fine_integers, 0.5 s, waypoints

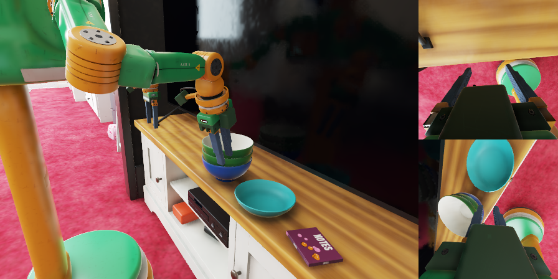R 337 -304 127, 32 15 -94, -87 -35 -35, 24. L 342 266 63, 0 0 -100, 0 -100 0, 80. Camera 15 -775 372, 48 81 -34, 86 -51 1
33653,-30375,12663,-23409,15731,-2668,2381,34171,26614,6346,31406,-7,-33,8000

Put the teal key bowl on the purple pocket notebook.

33116,-38944,6101,-21512,17974,-3799,2381,34183,26578,6363,31417,-7,-14,8000
